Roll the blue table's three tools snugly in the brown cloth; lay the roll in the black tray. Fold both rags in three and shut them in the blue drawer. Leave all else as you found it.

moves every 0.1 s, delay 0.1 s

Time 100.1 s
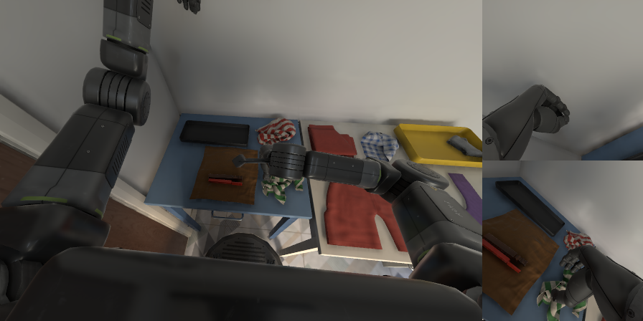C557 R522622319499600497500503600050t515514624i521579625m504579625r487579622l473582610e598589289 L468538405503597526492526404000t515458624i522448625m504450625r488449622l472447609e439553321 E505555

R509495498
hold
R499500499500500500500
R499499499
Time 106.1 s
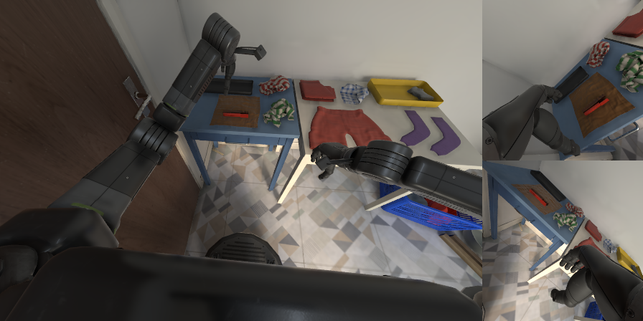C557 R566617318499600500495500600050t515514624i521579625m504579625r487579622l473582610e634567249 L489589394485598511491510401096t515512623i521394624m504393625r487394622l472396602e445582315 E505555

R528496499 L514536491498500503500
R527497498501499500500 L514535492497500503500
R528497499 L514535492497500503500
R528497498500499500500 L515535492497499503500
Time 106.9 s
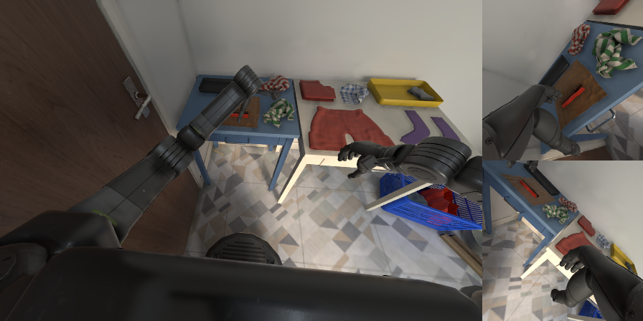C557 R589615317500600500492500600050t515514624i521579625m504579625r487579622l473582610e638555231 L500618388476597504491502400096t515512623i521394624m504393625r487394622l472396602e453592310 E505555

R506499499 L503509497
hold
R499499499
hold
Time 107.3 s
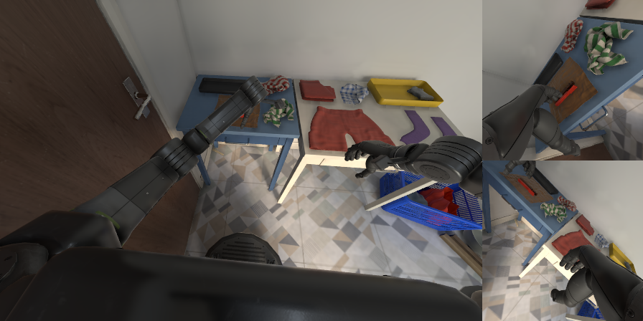C557 R593615317500600500491500600050t515514624i521579625m504579625r487579622l473582610e638553228 L503624387474597502491500400096t515512623i521394624m504393625r487394622l472396602e455593309 E505555

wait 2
Lt500501500i500499500
Lt500506498i500493497m500496498r500498499
Lt500514493i500485491m500488493r500492496l499496497
Lt500519488i500483488m500485490r500484490l499490493
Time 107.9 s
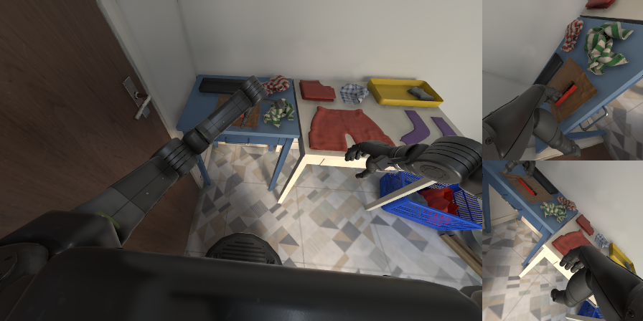C557 R593615317500600500491500600050t515514624i521579625m504579625r487579622l473582610e638553228 L503624387474597502491500400096t515514622i521392623m504393625r487393621l472396602e455593309 E505555

Lt500517487i500486489m500485489r500482488l498483486
Lt500510490i500490491m500490491r500489491l499487488
Lm500492493r500492493
Lm500495496r500495495l499496495
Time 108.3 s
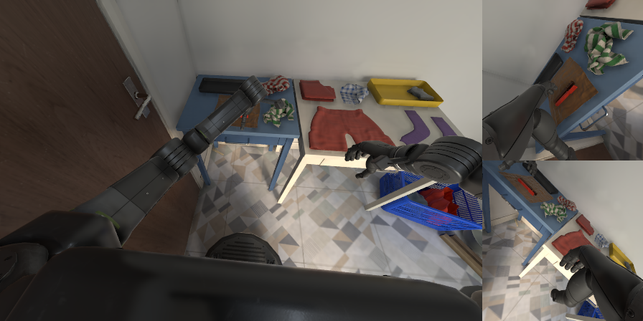C557 R593615317500600500491500600050t515514624i521579625m504579625r487579622l473582610e638553228 L503624387474597502491500400096t515535608i521373609m504375612r487375609l470381590e455593309 E505555

Ll499496495
B502500500
B507500500
Ll499497497 B516500500
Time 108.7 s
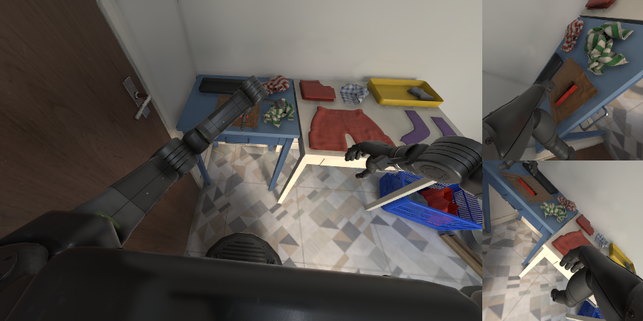C557 R593615317500600500491500600050t515514624i521579625m504579625r487579622l473582610e638553228 L503624387474597502491500400096t515536606i521370607m504370608r487370604l470378587e455593309 E505555

B526500500
B535500500
B543500500
B550500500
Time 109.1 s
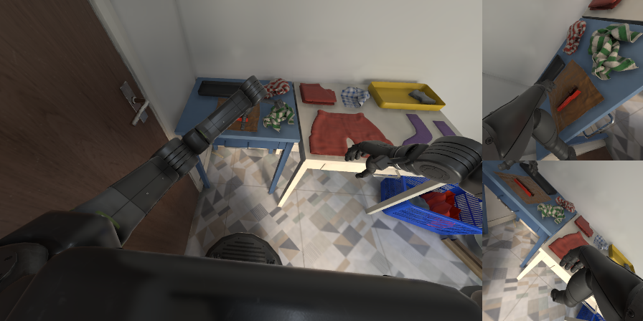C557 R593615318500600500491500600050t515514624i521579625m504579625r487579622l473582610e638553229 L503623387474597503491500400096t515536606i521370607m504370608r487370604l469375583e455593311 E505555

B557500500
B561500500
R499499501 B564500500
B566500501
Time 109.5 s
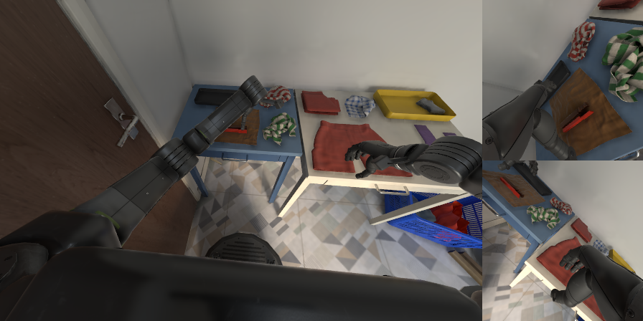C557 R593615317500600500491500600050t515514624i521579625m504579625r487579622l473582610e638553229 L503623387474597502491500400096t515536606i521370607m504370608r487370604l469375583e455593310 E505555

B568500501
B567500500
B564500500
B562500500
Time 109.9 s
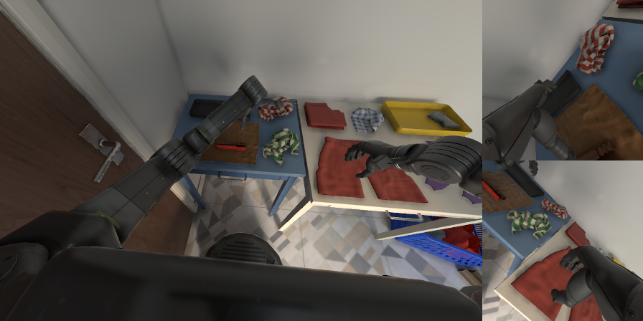C557 R593615317500600500491500600050t515514624i521579625m504579625r487579622l473582610e638553227 L503624386474597502491500400096t515536606i521370607m504370608r487370604l469375583e455593309 E505555

B557500500
B552500500
B545500500
B537500500
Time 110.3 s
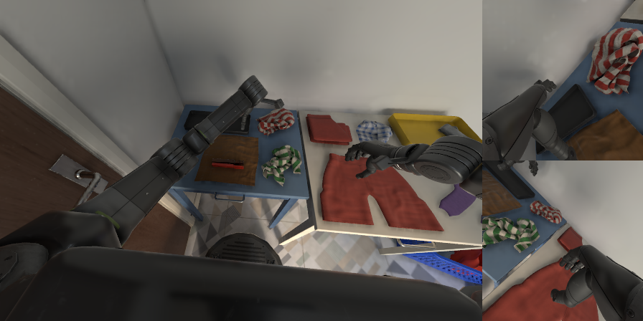C557 R593615317500600500491500600050t515514624i521579625m504579625r487579622l473582610e638553227 L503624386474597502491500400096t515536606i521370607m504370608r487370604l469375583e455593308 E505555

B529500500
B520500500
B510500500
hold
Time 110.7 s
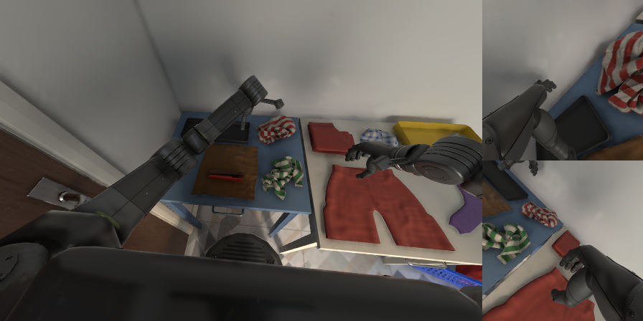C557 R593615316500600500491500600050t515514624i521579625m504579625r487579622l473582610e638552226 L503624386474597502491500400096t515536606i521370607m504370608r487370604l469375583e455593308 E505555

hold
hold
hold
hold
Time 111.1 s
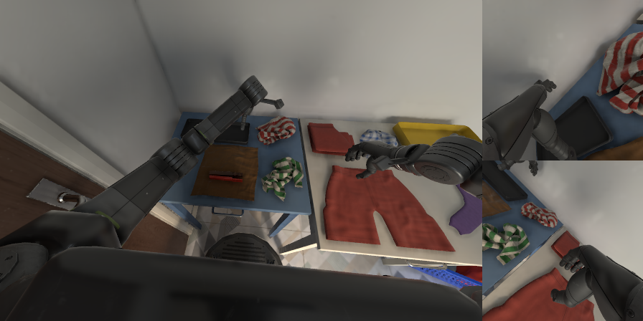C557 R593615317500600500491500600050t515514624i521579625m504579625r487579622l473582610e638553228 L503623386474597502491500400096t515536606i521370607m504370608r487370604l469375583e455593309 E505555

hold
hold
hold
L499500499i500500501m500500501r500500501
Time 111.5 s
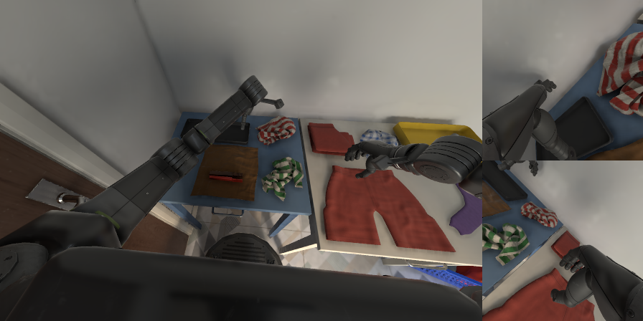C557 R593615317500600500491500600050t515514624i521579625m504579625r487579622l473582610e638553228 L503624387474597502491500400096t515536606i521370607m504370608r487370604l469375583e455593309 E505555

L499507499t500496505i500505505m500505505r500505505l502504505
L499516499500501500500
L499521499i500505504m500505504
L498522499t500499500i500502501m500501500r500502501
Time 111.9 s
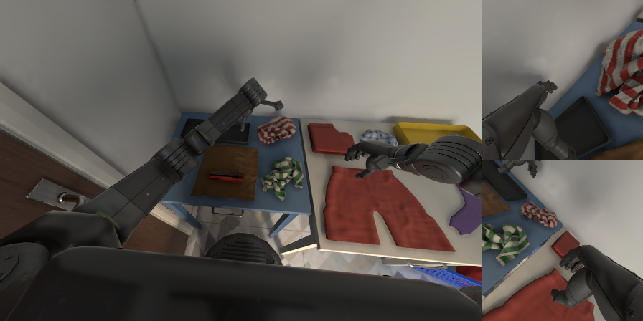C557 R593615317500600500491500600050t515514624i521579625m504579625r487579622l473582610e638553228 L503627387474597502490500400096t515533610i521374611m504374612r487373608l470378587e455594309 E505555

L498521499500501500500t500497501i500504502m500502501l500501501
L499521499t500499500i500501500m500501500
L499521499501501500500t500498501i500502501m500502501
L499520499501501499500t500495503i500503502m500502501
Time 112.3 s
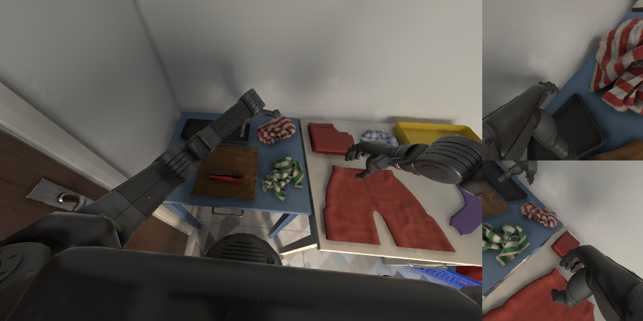C557 R593615317500600500491500600050t515514624i521579625m504579625r487579622l473582610e638553228 L503635387474596502489500401096t515530611i521378613m504376613r487375609l471380589e455597307 E505555

L499512500t500492505i500505503m500503501
Lm500502501
L499499499500500500500t500505497i500496498m500498499
Lt500507496i500494497m500497499
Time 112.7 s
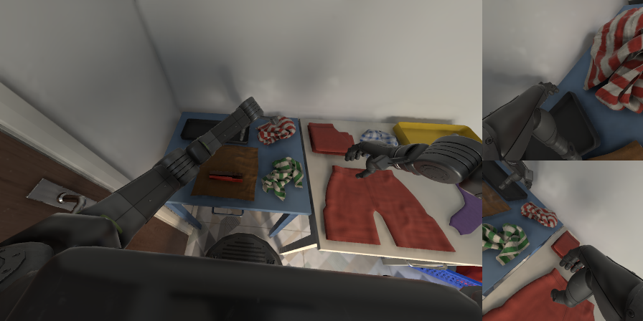C557 R593615317500600500491500600050t515514624i521579625m504579625r487579622l473582610e638553228 L503641387475597503488500401096t515523616i521382615m504379614r487375609l471380589e455599305 E505555

Lt500506497
hold
L499500500
L499506500
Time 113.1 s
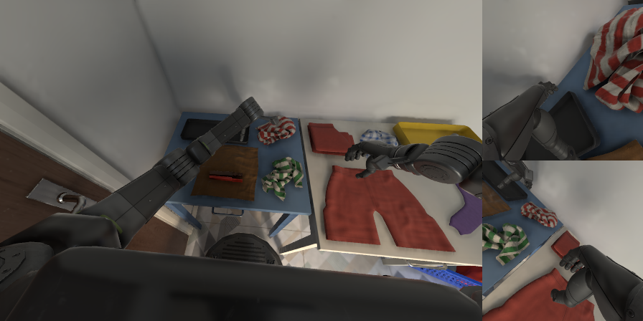C557 R593615317500600500491500600050t515514624i521579625m504579625r487579622l473582610e638553228 L503641387474597503488500401096t515530612i521377613m504376614r487375609l471380589e455599305 E505555

L499511499
L499515499
L500514499
L500511499
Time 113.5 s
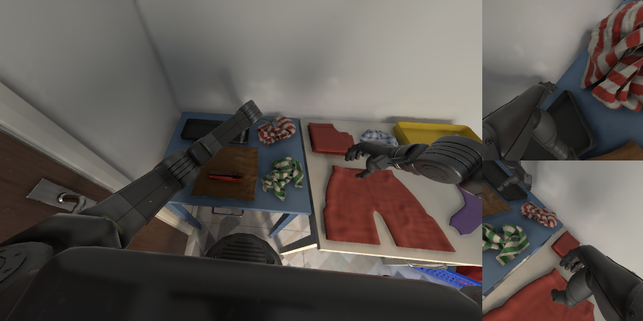C557 R593615317500600500491500600050t515514624i521579625m504579625r487579622l473582610e638553228 L503645387474597503488500401096t515531612i521376613m504376614r487375609l471380589e456600305 E505555

L500507499
L499505500
L499505499
L499504499
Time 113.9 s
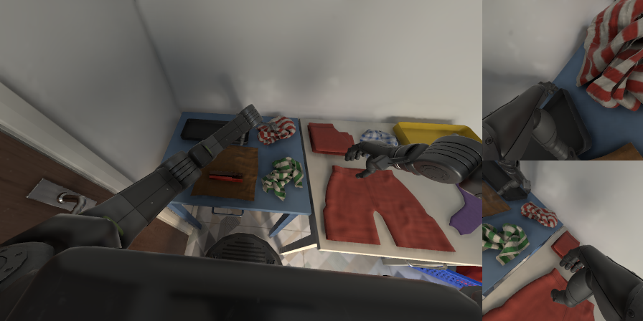C557 R593615317500600500491500600050t515514624i521579625m504579625r487579622l473582610e638553228 L503649387474597503488500401096t515531612i521376613m504376614r487375609l471380589e457600304 E505555

L499504499
hold
hold
hold
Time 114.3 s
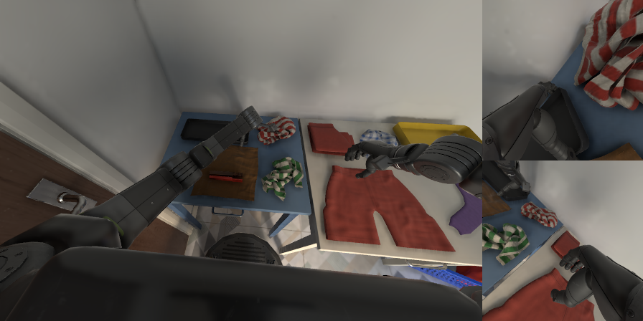C557 R593615317500600500491500600050t515514624i521579625m504579625r487579622l473582610e638553228 L503650387474597503488500401096t514531612i521376613m504376614r487375609l471380589e457601304 E505555

Li500506504m500505504r500504504l501503503
hold
Li500505504m500505504r500505504l501503503
Li500499499m500505503r500506504l500504503
Lm500505503r500506504l500504504
